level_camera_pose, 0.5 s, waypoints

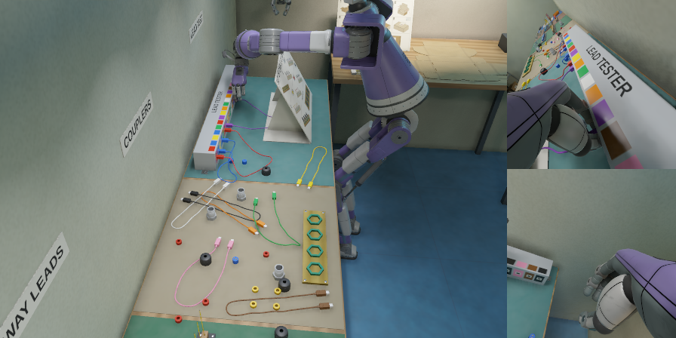R 122 631 2020, -1 100 1, -90 -1 43, 23, tips 15 28 124, 24 65 125, 6 66 125, -10 40 66. L -75 914 1728, 2 100 0, 11 0 99, 5, tips 22 -36 125, 22 -60 126, 4 -53 122, -10 -40 65. Base. Camera 966, 0 60 80, 100 1 0
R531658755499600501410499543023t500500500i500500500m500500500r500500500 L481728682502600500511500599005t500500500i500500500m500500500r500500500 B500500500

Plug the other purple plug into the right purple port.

R530658755499600501410499543023 L482726681500600500511500599026t492507499i503493498m506479505r500500501
